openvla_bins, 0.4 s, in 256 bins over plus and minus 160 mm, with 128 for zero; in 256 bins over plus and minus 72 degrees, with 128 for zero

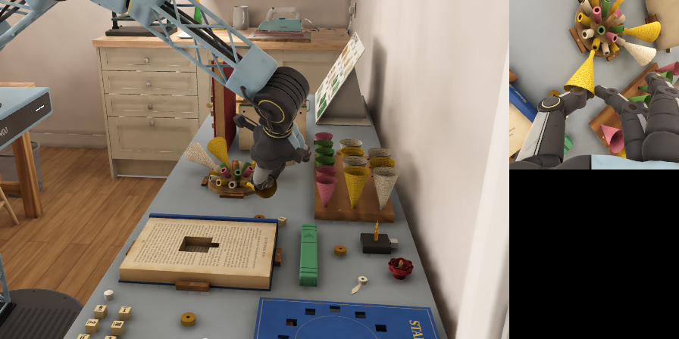R 39 15 1187, -4 53 84, 60 -66 45, 0, tips 0 -12 175, 30 96 176, 0 8 177, -30 95 177. Base. Camera 1379, 0 -92 -38

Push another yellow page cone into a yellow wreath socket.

127 128 128 128 128 129 1 128 128 128 128 128 128 128 128 128 128 128 128 128 128 128
